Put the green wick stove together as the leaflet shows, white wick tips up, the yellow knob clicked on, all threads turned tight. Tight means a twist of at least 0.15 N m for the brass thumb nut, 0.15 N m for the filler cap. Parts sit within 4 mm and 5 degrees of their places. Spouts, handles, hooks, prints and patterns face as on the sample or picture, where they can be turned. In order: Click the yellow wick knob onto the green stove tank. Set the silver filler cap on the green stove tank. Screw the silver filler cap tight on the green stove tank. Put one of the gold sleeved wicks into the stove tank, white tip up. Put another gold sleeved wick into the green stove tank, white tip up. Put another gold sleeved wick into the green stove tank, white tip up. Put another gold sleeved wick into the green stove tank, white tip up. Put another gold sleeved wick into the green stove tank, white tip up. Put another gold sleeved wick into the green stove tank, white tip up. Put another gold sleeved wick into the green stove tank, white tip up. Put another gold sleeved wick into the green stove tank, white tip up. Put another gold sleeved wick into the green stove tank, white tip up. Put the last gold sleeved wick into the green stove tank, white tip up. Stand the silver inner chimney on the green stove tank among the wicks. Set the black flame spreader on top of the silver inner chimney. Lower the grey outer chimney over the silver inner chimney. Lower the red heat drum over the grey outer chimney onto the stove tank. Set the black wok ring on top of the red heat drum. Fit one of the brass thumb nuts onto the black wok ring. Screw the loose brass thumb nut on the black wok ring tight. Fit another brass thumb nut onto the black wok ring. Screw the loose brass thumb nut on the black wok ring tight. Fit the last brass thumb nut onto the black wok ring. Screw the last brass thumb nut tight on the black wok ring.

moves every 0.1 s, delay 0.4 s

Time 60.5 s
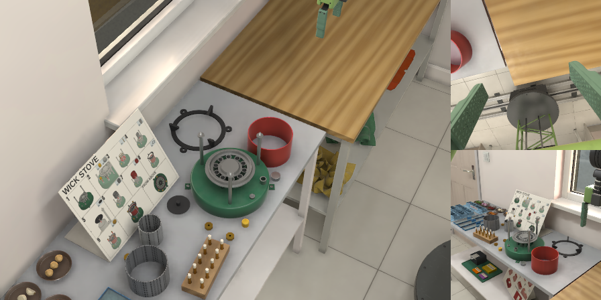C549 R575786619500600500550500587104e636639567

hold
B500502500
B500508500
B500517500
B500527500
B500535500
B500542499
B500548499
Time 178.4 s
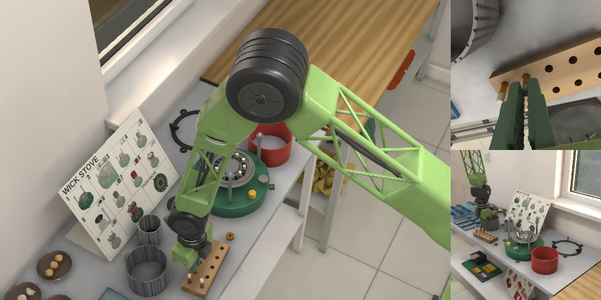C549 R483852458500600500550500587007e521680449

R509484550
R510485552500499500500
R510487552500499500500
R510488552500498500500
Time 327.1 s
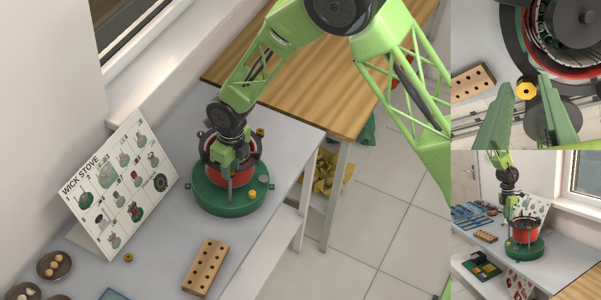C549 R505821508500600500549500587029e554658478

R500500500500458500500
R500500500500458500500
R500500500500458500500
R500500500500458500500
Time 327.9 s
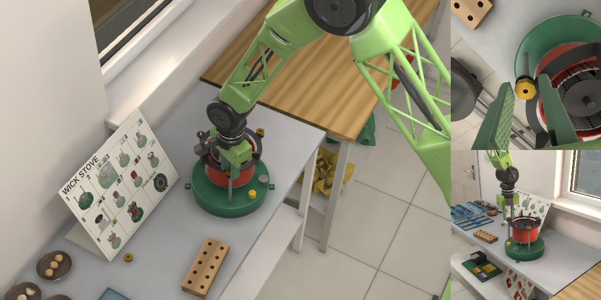C549 R505821508500600500433500574029e554658478

R500500500500458500500
R500500500500458500500
R500500500500458500500
R500500500500458500500
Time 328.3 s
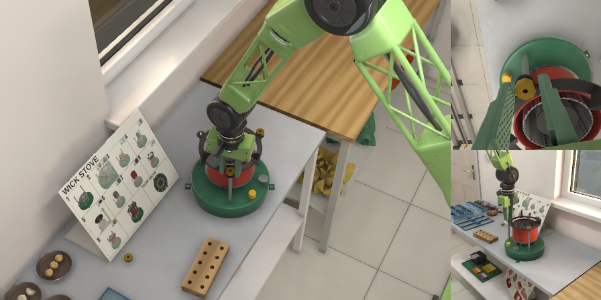C549 R505821508500600500402500522029e554658478

R500500500500462500480
R500500500500475500500
R500500500500489500500
R500500500500497500500
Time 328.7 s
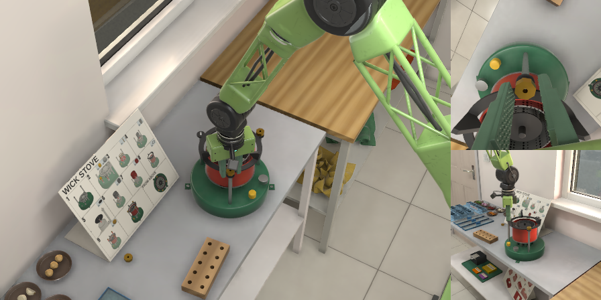C549 R505821508500600500408500461029e554658478

hold
hold
hold
hold
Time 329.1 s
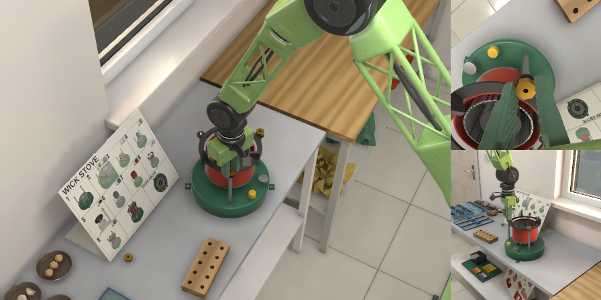C549 R506822508500600500425500434021e554658478

R500500500500517500500
R500500500500534500500
R500500500500541500500
R500500500500541500500
R499500500500542500500
R499500500500542500500
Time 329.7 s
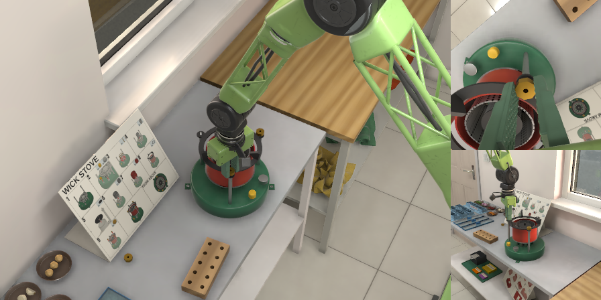C549 R506822508500600500419500441020e554658478

R499500500500541500500
R499500500500541500500
R499500500500542500500
R499500500500542500500
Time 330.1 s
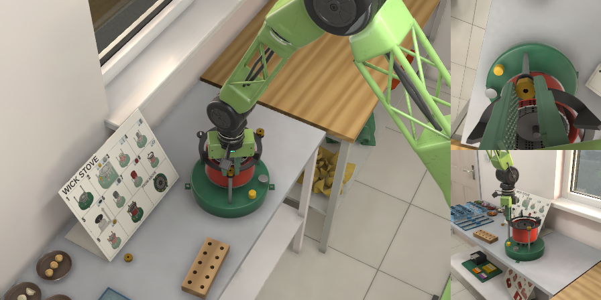C549 R506822508500600500400500498020e554658478

R499500500500542500500
R499500500500541500500
R499500500500541500500
R499500500500542500500
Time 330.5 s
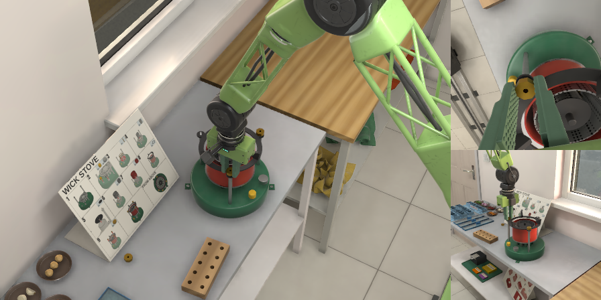C549 R506822508500600500417500556020e554658478

R499500500500542500500
R499500500500542500500
R499500500500541500500
R499500500500541500500
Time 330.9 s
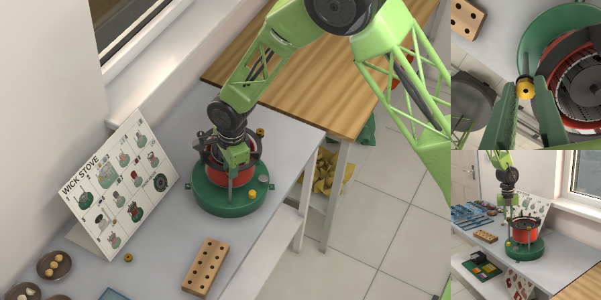C549 R506822508500600500465500594020e554658478

R499500500500542500500
R499500501500542500500
R499500501500541500500
R499500501500541500500
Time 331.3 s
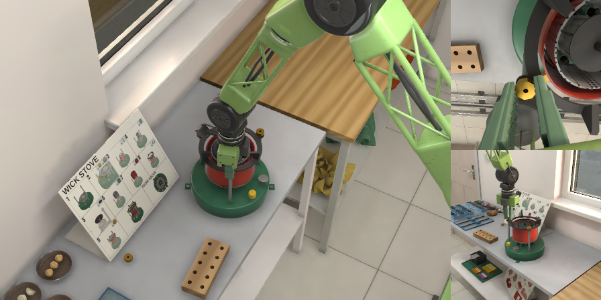C549 R506822508500600500525500597020e554658478

R499500501500542500500
R499500501500542500500
R499500501500542500500
R499500501500541500500
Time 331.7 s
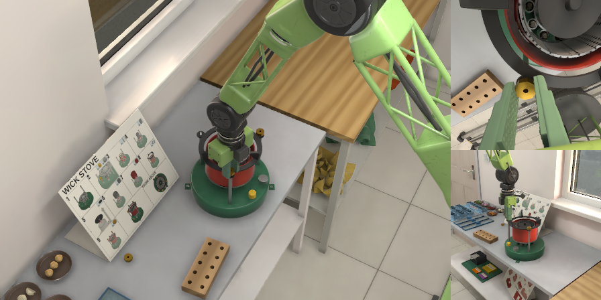C549 R506822508500600500581500559020e554658478

R499500501500541500500
R499500501500542500500
R499500501500542500500
R499500501500542500500
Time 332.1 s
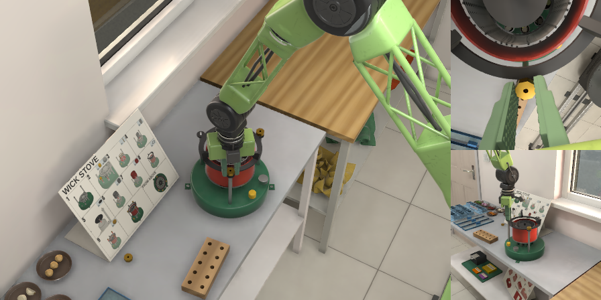C549 R506822508500600500600500508020e554658478

R500500501500541500500
R500500501500541500500
R500500501500542500500
R500500501501542500500
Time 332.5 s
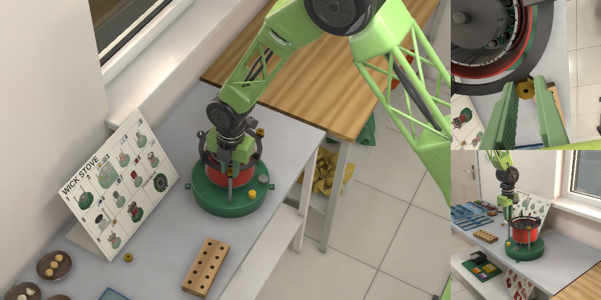C549 R506822508500600500586499449020e554658478

R500500501501541500500
R500500501500537500500
R500500501500526500500
R500500500500514500500
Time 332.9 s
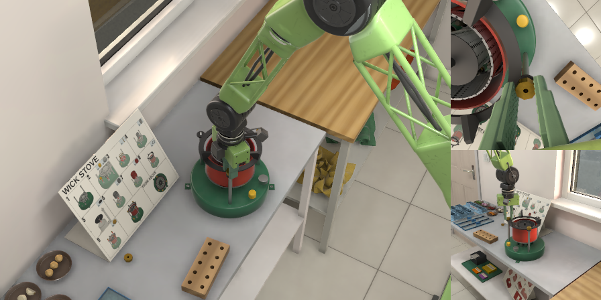C549 R506822508500600499541499409020e554658479

R500500500500506500500
hold
hold
R500500500500500500510
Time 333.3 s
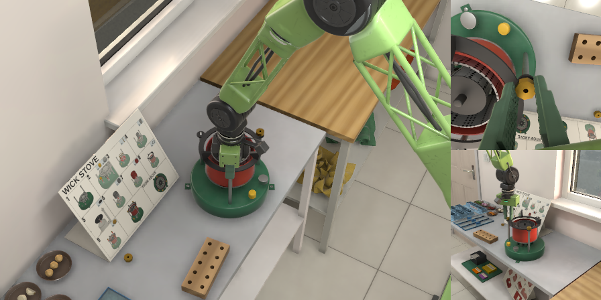C549 R506822508500600500491500400020e554658479

R500500500500497500509
R500500500500482500500
R500500500500467500500
R500500500500459500500
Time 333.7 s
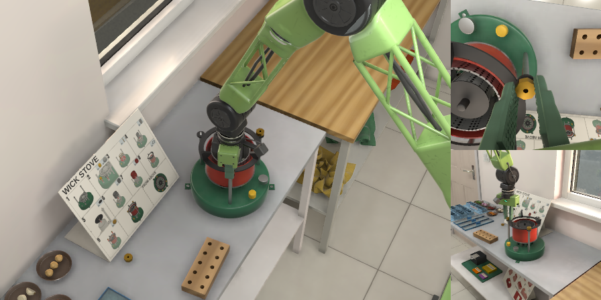C549 R506822508500600500485500401020e554658479

R500500500500457500500
R500500500500457500500
R500500500500458500500
R500500500500458500500
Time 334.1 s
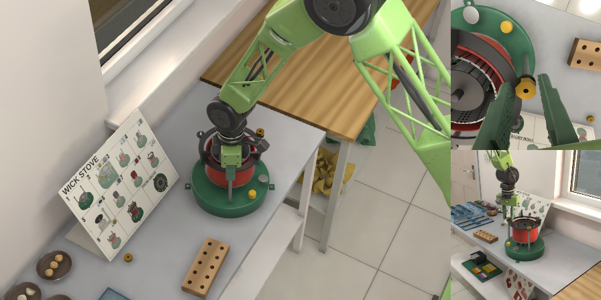C549 R506822508500600500510500401029e554658479

R500500500500457500500
R500500500500457500500
R500500500500458500500
R500500500500458500500
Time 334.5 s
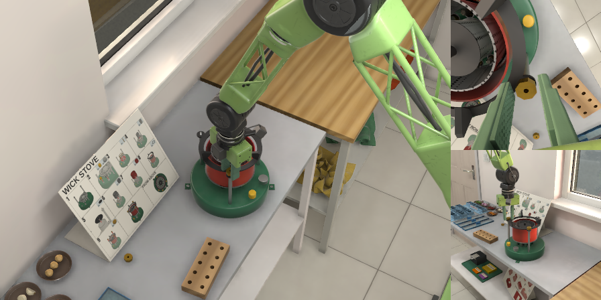C549 R506822508500600500567500426029e554658478

R500500500500457500500
R500500500500457500500
R500500500500458500500
R500500500500458500500
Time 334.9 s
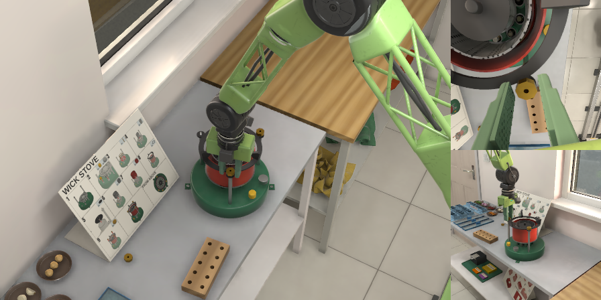C549 R506822508500600500598500479029e554658478

R500500500500457500500
R500500500500457500500
R500500500499458500500
R500500500499458500500
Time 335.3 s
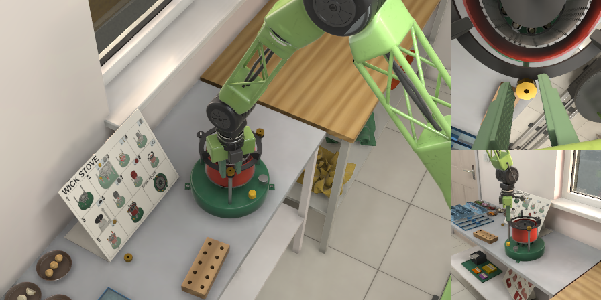C549 R506822508500600500591500541029e554658478

R500500501500457500500
R500499500500457500500
R500500500500458500500
R500500500500458500500
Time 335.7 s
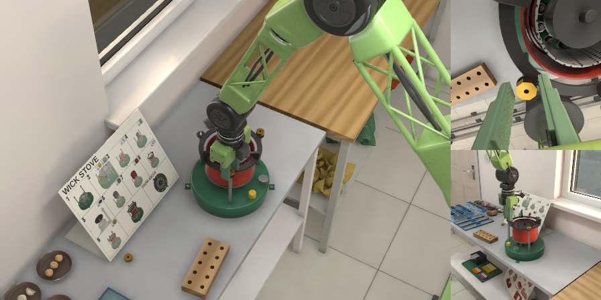C549 R506822508500600500550500587029e554658478

R500500500500457500500
R500500500500457500500
R500500500500458500500
R500500500500458500500
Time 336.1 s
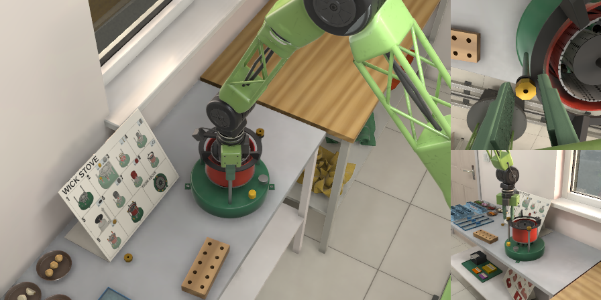C549 R506822508500600500489500599029e554658479

R500500500500457501500
R500500500500457501500
R500500500500458500500
R500500500500458500500
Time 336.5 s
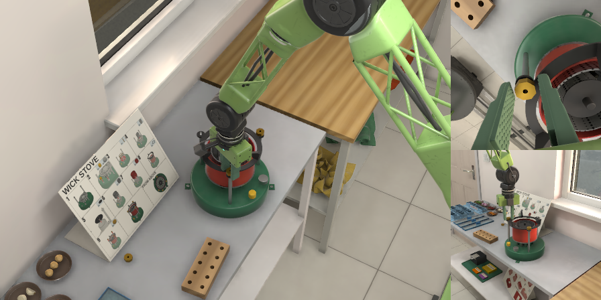C549 R506822508500600500433501574029e554658478

R500500500500457500500
R500500500500457500500
R500500500500460500480
R500500500500473500500
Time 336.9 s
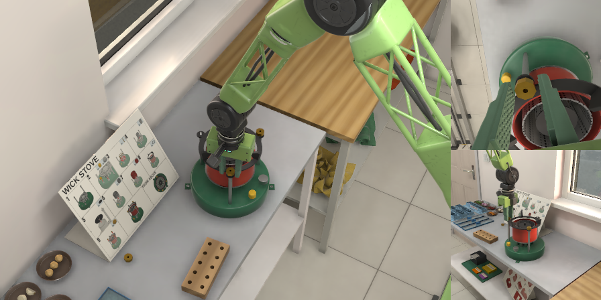C549 R506822508500600500402500520029e554658478

R500500500500488500500
R500500500500496500500
hold
hold
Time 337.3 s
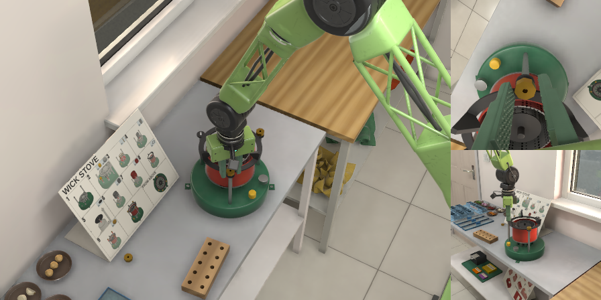C549 R505822508500600500408500460029e554658478

hold
hold
R499500500500517500500
R499500500500534500500
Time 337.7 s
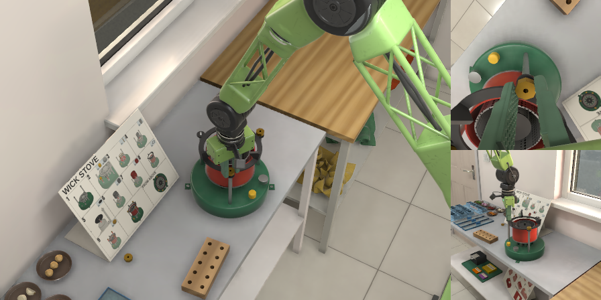C549 R506822508500600500414500449021e554658479

R499500500500541500500
R500500500500541500500
R499500500500541500500
R499500500500541500500
R499500500500541500500
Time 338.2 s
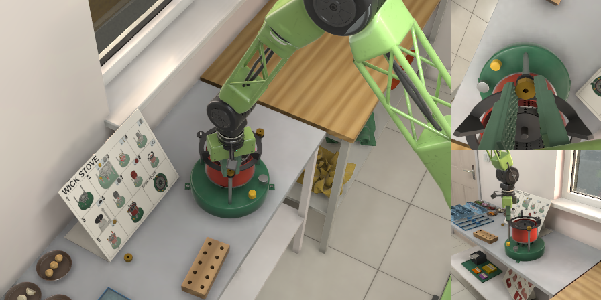C549 R506822508500600500402500478021e554658479

R499500500500541500500
R499500500500541500500
R499500500500541500500
R499500500500541500500
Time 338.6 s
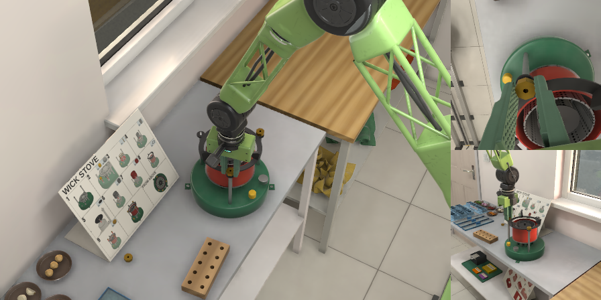C549 R506822508500600500407500538021e554658479

R499500500500541500500
R499500500500541500500
R499500500500541500500
R499500500500542500500
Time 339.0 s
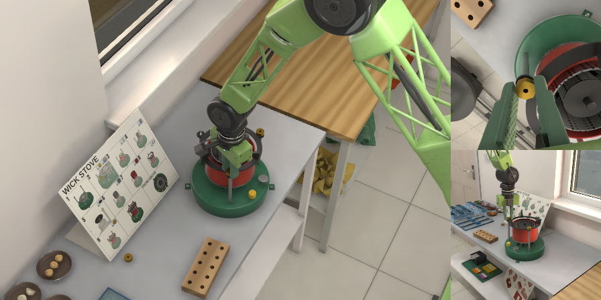C549 R506822508500600500445500583021e554658479

R499500500500542500500
R499500500500539500500
R500500500500493500500
hold
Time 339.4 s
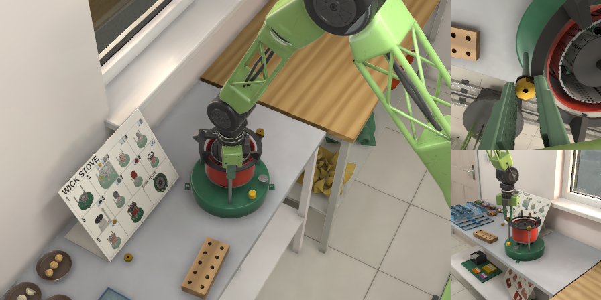C549 R506822508500600500501500600021e554658478

hold
hold
hold
R500500500500509500500
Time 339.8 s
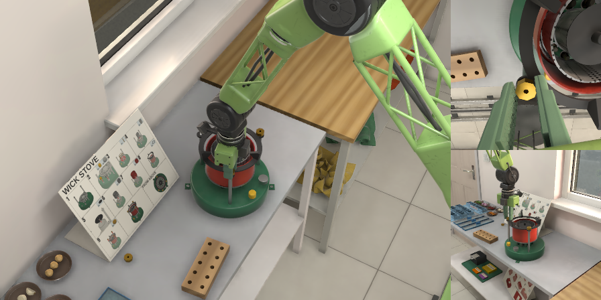C549 R506822508500600500524500597022e554658478

R500500500500516500500
R500500500500513500500
R500500500500506500500
hold
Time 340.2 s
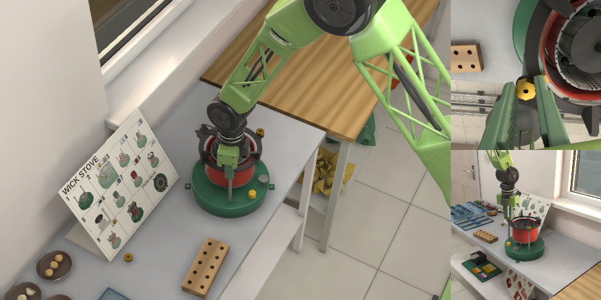C549 R506822508500600500518500598021e554658478

hold
R500500500500501500510
hold
hold
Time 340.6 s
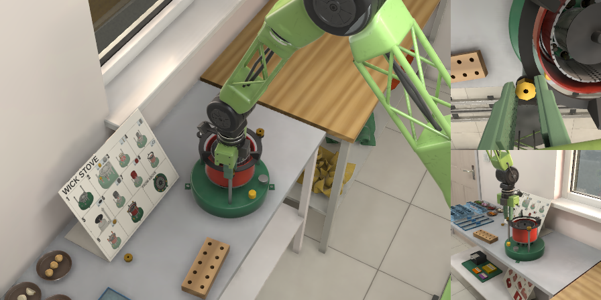C549 R506822508500600500531500595022e554658478

R500500500500501500500
R500495500
R500486500500501500500
R491482495500504500507
R477487487500508500500
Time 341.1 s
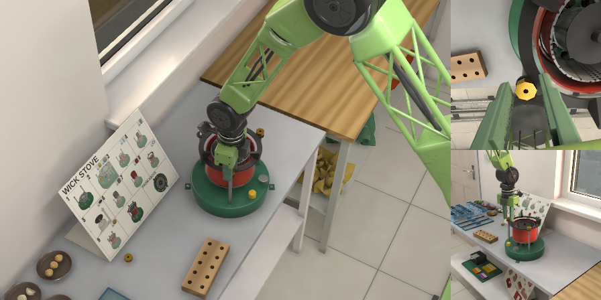C549 R506822508500600500532500595032e554658478

R464499480500510500500
R461512477500510500500
R460523478500509500500
R460528479500508500500
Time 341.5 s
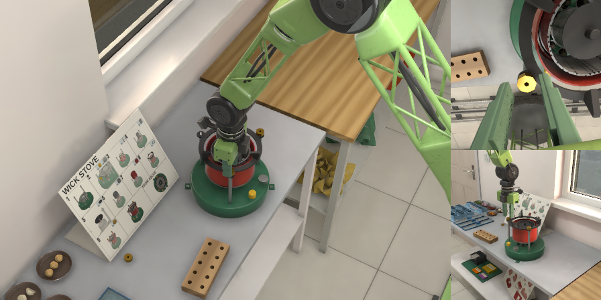C549 R505817508500600500535500594032e556655476

R461527478500507500500
R461527478500507500500
R461527478500508501500
R461528478500508501500
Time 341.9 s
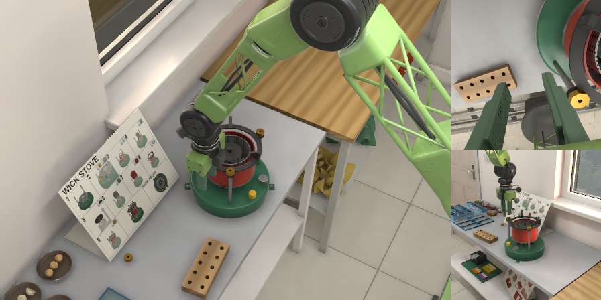C549 R489821499500600500548500588039e546661470

R461528478500507501500
R461528479500507500500
R462527479500508500500
R462528479500508501500
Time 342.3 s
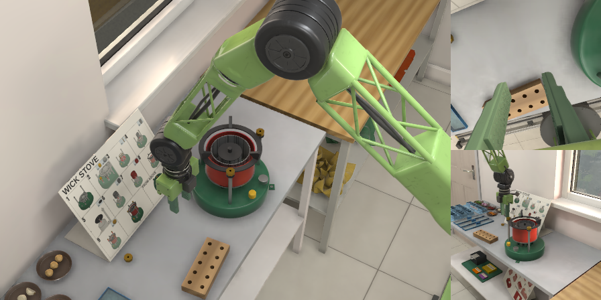C549 R472832489501600500557500582039e532673465

R463530479500507501500
R466531481500507501500
R474528485500507500500
R484522491500505500500
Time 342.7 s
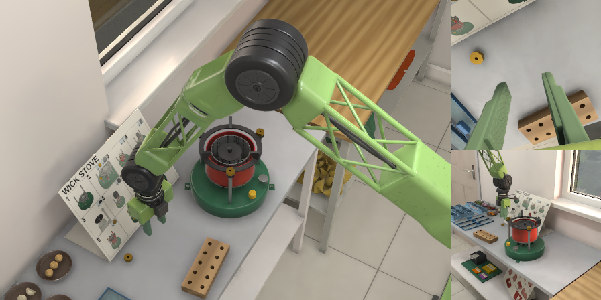C549 R455844480501600500566499575039e519687460

R492514495500503501500
R497506498
hold
hold
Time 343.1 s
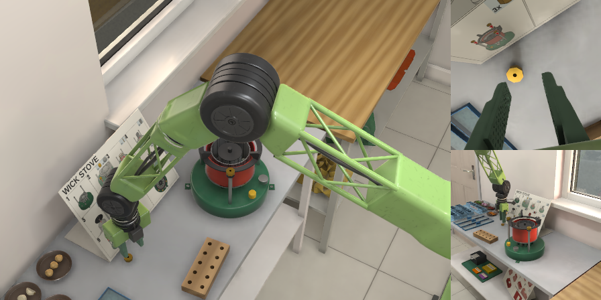C549 R442857472501600500574499567039e508701454

hold
R500504501
R500509501
R500512500500501500500
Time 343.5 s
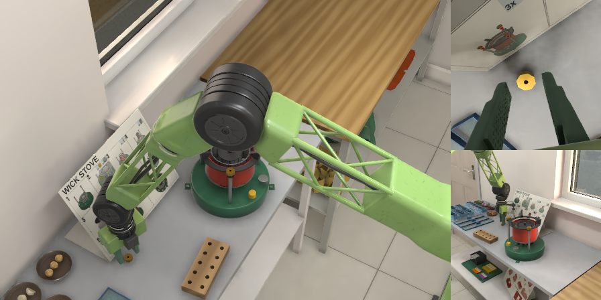C549 R439861470500600500576500565039e506704454

R500510499
R500505500
hold
R500500500500500500471
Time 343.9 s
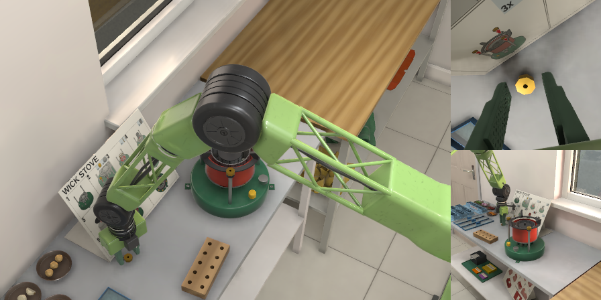C549 R440863471500600500576500565039e505706454

hold
R500501500
hold
hold
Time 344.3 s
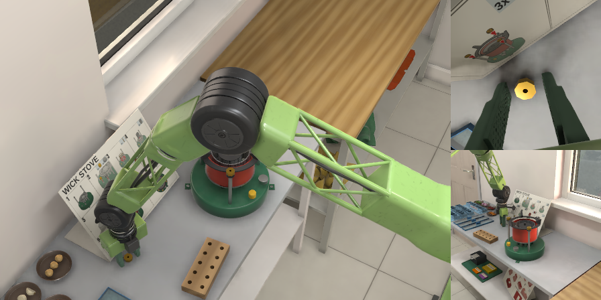C549 R440865471500600500576500565038e505708454

hold
hold
hold
R501492501500495500500
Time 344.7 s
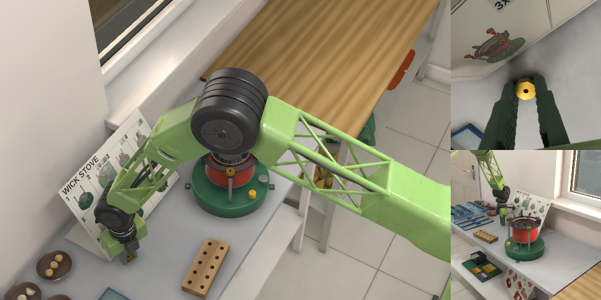C549 R440865471500600500576500565020e504708454

R503484504500488500500
R508477512500479500500
R512476520500471500500
R516477525500466500500
R518478527500465500500
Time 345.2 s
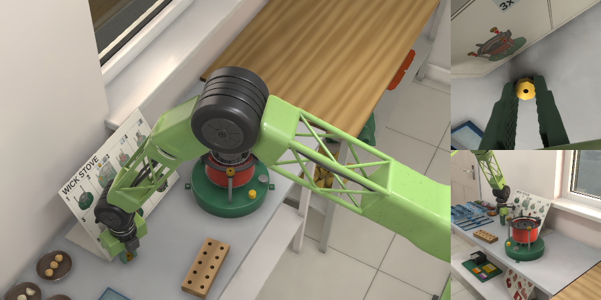C549 R440863471500600500573500569020e505707454

R519479529500465499500
R519479530500464499500
R520480530500464500500
R520480531500465500500
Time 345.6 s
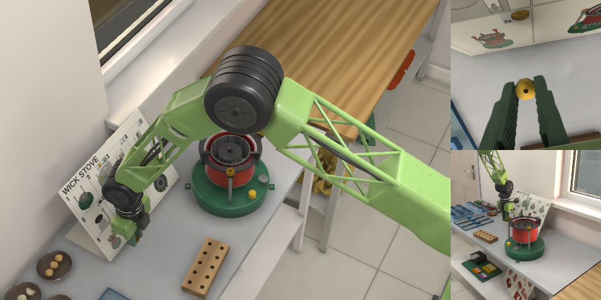C549 R445853480499600500537500593020e511699459

R520479531500465500500
R520481531500465499500
R520480531500464500500
R520480531500464500500
